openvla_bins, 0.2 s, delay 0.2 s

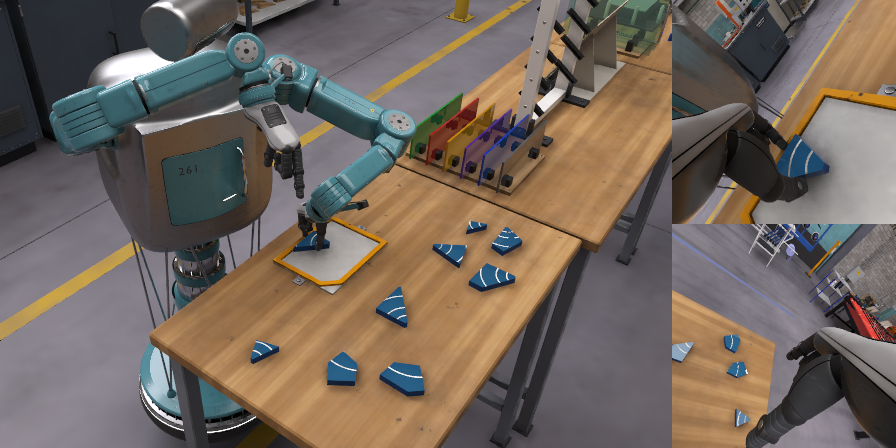R -95 -86 1179, -3 79 61, 54 53 -65, 72, tips 15 -12 123, 15 106 124, 6 44 75. L -59 36 1587, -3 79 61, 54 53 -66, 29, tips 15 -17 124, 15 -77 125, 6 -44 66. Base. Camera 1028, 3 -79 -61

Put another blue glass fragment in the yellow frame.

128 128 128 128 128 128 191 128 128 128 128 128 128 128 128 128 128 125 126 128 127 127 77 128 128 128 128 128 128 128 128 129 128 128 128
